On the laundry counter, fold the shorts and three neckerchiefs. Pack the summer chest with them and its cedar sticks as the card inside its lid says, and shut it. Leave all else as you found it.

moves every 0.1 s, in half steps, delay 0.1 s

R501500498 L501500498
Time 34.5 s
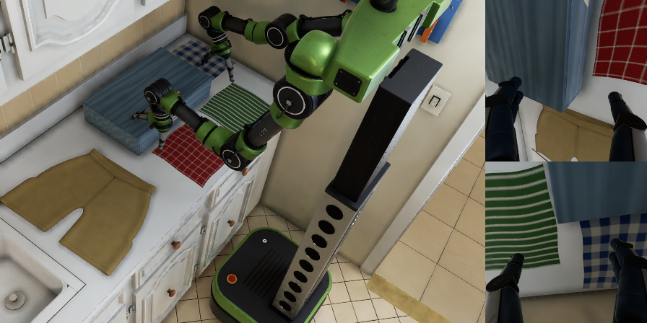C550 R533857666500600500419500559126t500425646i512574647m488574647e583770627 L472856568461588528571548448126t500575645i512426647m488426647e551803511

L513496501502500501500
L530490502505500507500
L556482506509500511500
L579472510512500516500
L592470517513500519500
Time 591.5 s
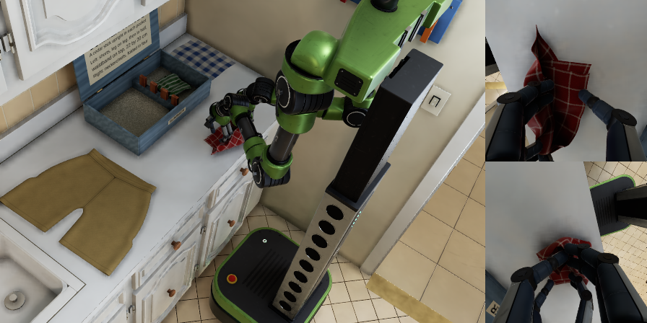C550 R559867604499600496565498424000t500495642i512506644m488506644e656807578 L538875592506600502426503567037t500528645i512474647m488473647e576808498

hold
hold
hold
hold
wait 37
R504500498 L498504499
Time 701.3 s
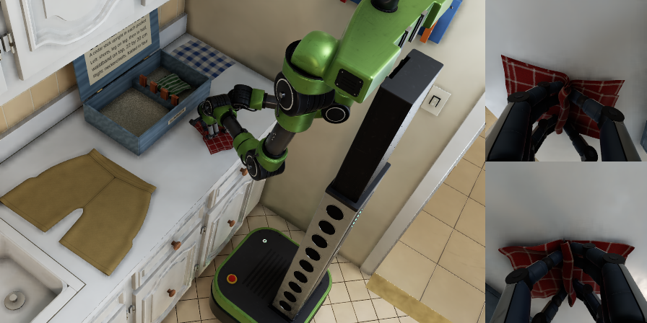C550 R544880608500600496555497416008t500487643i512513645m488513646e638808581 L528880597511599504441503581006t500511644i512488645m488487646e571807506

R500484500 L501488498t500496499
R500474500t500503500i500498500 L501476498502502501500m500504499
R501468498i500498500 L500468500
R501470498502500501500m500497500 L501470498t500498500i500502500
R503476500t500503499 L500476500m500502500
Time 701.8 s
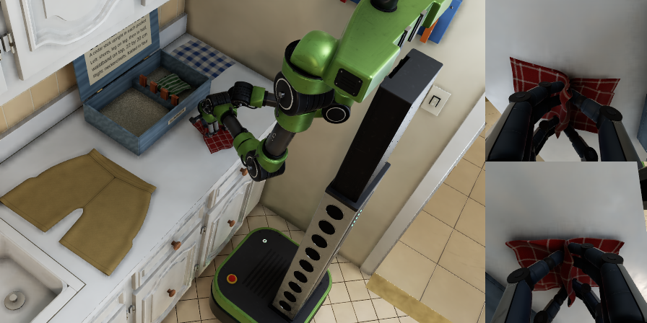C550 R544875608500600496555497416004t500489643i512510645m488512645e639808581 L528876597511599505442503581001t500508643i512489645m488490645e571807504

Ri500498500m500496499
Lt500497499i500503499m500503499
L501500498m500503499
R501502498i500498499
Rt500503499
R501500498m500496498 L501500498
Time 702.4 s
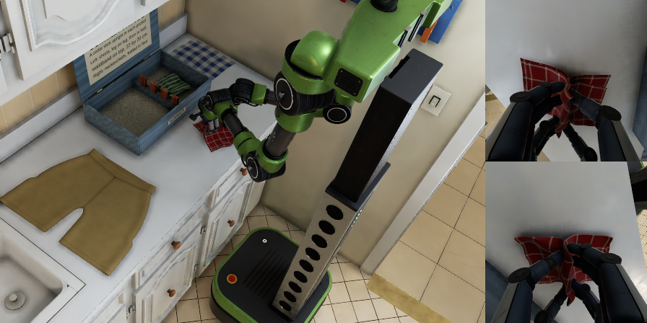C550 R544873608499600496555497416003t500490643i512509645m488512646e639808581 L528873597511599504442503581000t500507643i512490645m488491645e571807504

R501492498 L500492500
R501482498 L500482500
R501472498m500496499 L500470500
R501462498 L501462498
R501456498 L501458498
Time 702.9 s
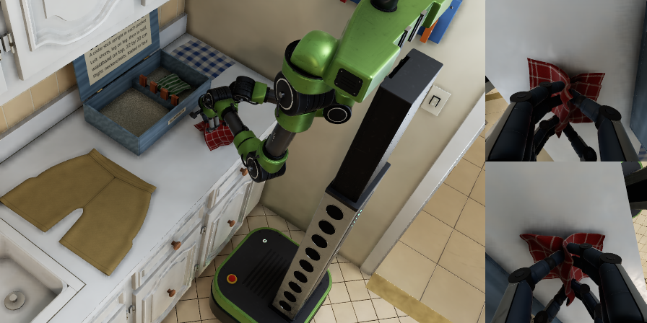C550 R544868608499600496555497416002t500490643i512509645m488512646e639808581 L528869597511599505442503581000t500507643i512490645m488491645e572807504

R501454498 L501456498
R501456498 L501456498
R500456500 L503454500
R500454500 L503454500
R503456500 L501456498
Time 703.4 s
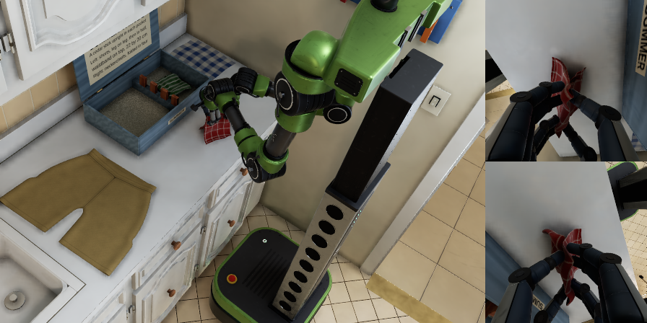C550 R544858608499600496555498416002t500490643i512509645m488511646e639808581 L528858597511599505442502581000t500507643i512490645m488491645e572807503

R501464498i500498500 L501464498
R501474498 L500472500
R501484498
Rm500495498
L501500498
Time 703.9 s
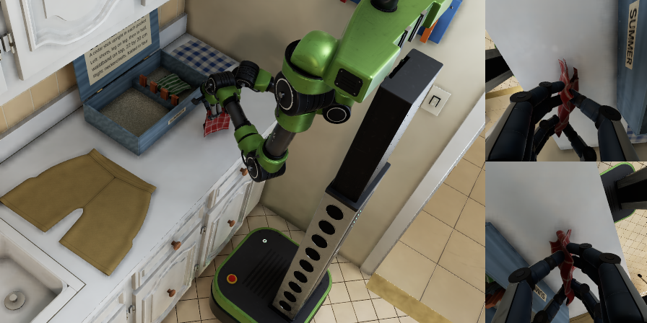C550 R544852608499600496555497416002t500490643i512509645m488511646e639808581 L528853597511599505442503581000t500507643i512490645m488491645e571807504

hold
hold
hold
hold
hold
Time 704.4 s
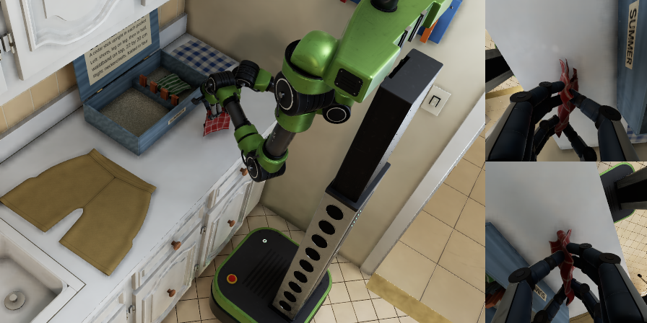C550 R544852608499600496554497416002t500490643i512509645m488511646e639808581 L528852597511599505442503581000t500507643i512490645m488491645e571807504

hold
hold
hold
hold
hold
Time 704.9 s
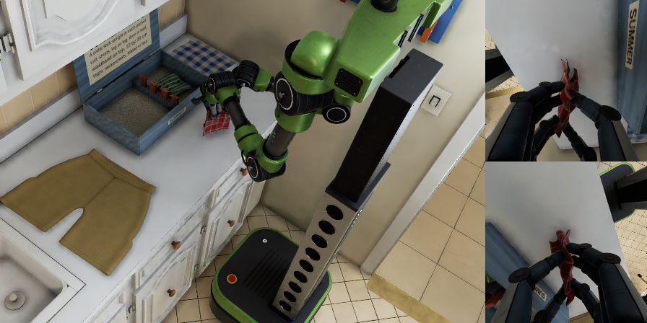C550 R544852608499600496554497416002t500490643i512509645m488511646e639808581 L528853597511599505442503581000t500507643i512490645m488491645e571807504

hold
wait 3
R502488504502500501500 L503486503502500501500
R503470508503500503500 L505470507503498503500
R505448518507498504500 L505448515506498505500
R505434525509498505500 L504434522508496507500
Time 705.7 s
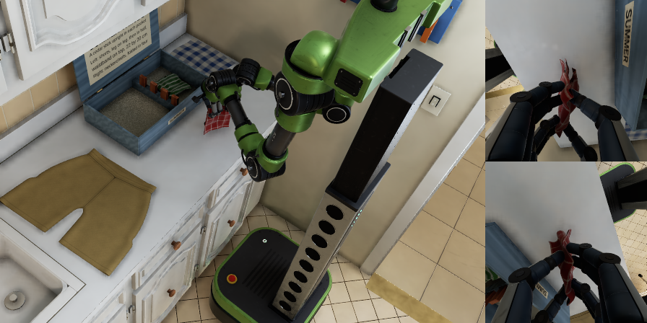C550 R544848609498600498555499416002t500490643i512509645m488511646e639808581 L529848599509599506441500581000t500507643i512490645m488491645e571807505

R501430533510496506500 L503430530509496508500
R498432536510496506500 L501432533509496508500
R495440539510496506500 L498440536509496508500
R491446540510496506500 L493446539509496508500
R486452549510496506500 L490454545509496508500
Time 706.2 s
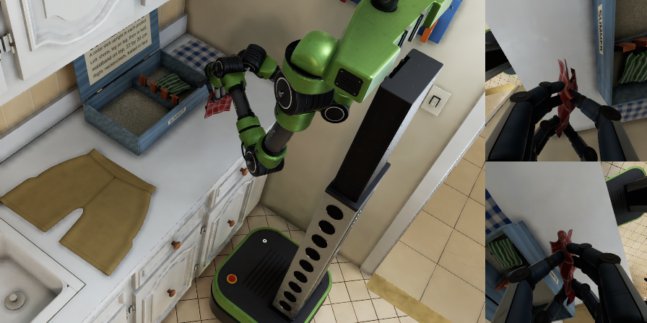C550 R544833617493600505557508418002t500490643i512509645m488511646e637808582 L528833606503599513439491579000t500507643i512490645m488491645e570806510

R482454556510496506500 L485456553509496508500
R476458564510498506500 L480458559509496508500
R470460567510498506500 L473460564509496508500
R465466568512496505500 L467464565510496506500
R460472566513496506500 L462470565510498506500
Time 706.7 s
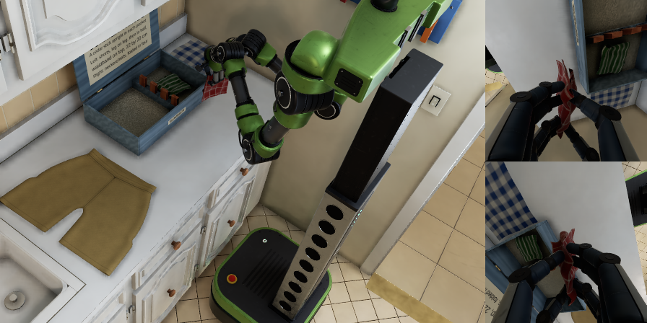C550 R538824631488599512558517421002t500490643i512509645m488511646e629807585 L523824620497598520437483576000t500507643i512490645m488491645e566803520

R454478561512496508500 L457480558509496508500
R451486556510496506500 L452486551509496508500
R445492548510494506500 L449494543509494508500
R441498544510492506500 L444498536509492508500
R436500540509492508500 L443500532509492508500
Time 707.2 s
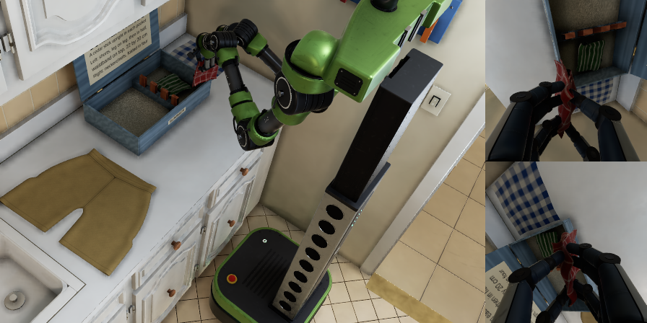C550 R526821644484597520561526425002t500490643i512509645m488511646e619805590 L512821631491596526436475572000t500507643i512490645m488491645e561799529

R433500537508492507500 L440500530508490507500
R431500536508492507500 L438500531508490507500
R430500537508492507500 L435502531508490507500
R432500539508492507500 L437502533508492507500
R433500540506492505500 L437500535506494505500
